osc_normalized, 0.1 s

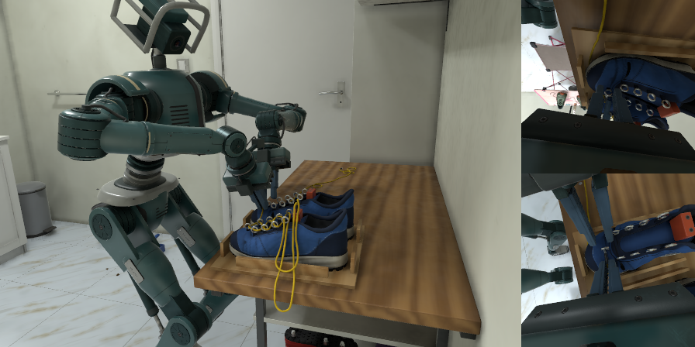R 412 -138 89, 14 49 -86, 98 3 18, 4. L 407 -83 96, 17 -47 -86, 98 3 18, 18. Base. Camera 803 -1015 435, -39 88 -27, 92 40 -3

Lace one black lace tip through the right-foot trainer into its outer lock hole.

[0.001, 0.023, -0.003, 0.000, 0.000, 0.000, 1.00, 0.001, -0.009, -0.023, 0.000, 0.000, 0.000, 0.81, 0.000, 0.000, 0.000]
